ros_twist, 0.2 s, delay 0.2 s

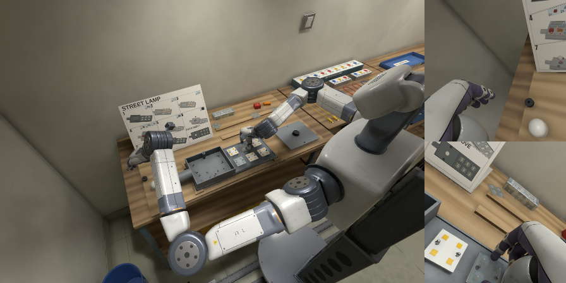R 493 33 56, 3 5 -100, 98 -20 2, 19, tips 15 23 124, 16 68 125, 7 45 63, -10 42 56, -22 42 51. L 542 512 202, 0 0 -100, -83 -55 0, 96, tips 15 12 123, 21 -106 124, 4 -106 125, -13 -107 122, -28 -104 102. Base. Camera -17 581 854, 57 -39 -72, -59 -80 -4

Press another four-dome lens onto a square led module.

right_twist: {linear: {x: -0.003, y: 0.003, z: -0.028}, angular: {x: 0.00, y: 0.00, z: 0.00}}
right_gripper: {position: 0.005}
right_thumb: {thumb_x: 0.000, thumb_y: 0.000, thumb_z: 0.000}
right_index: {index_x: 0.000, index_y: 0.000, index_z: 0.000}
right_middle: {middle_x: 0.000, middle_y: 0.000, middle_z: 0.000}
right_ring: {ring_x: 0.000, ring_y: 0.000, ring_z: 0.000}
right_little: {little_x: 0.000, little_y: 0.000, little_z: 0.000}
left_twist: {linear: {x: 0.000, y: 0.000, z: 0.000}, angular: {x: 0.00, y: 0.00, z: 0.00}}
left_gripper: {position: 0.096}
left_thumb: {thumb_x: 0.000, thumb_y: 0.000, thumb_z: 0.000}
left_index: {index_x: 0.000, index_y: 0.000, index_z: 0.000}
left_middle: {middle_x: 0.000, middle_y: 0.000, middle_z: 0.000}
left_ring: {ring_x: 0.000, ring_y: 0.000, ring_z: 0.000}
left_little: {little_x: 0.000, little_y: 0.000, little_z: 0.000}
cmd_vel: {linear: {x: 0.000, y: 0.000}, angular: {z: 0.00}}
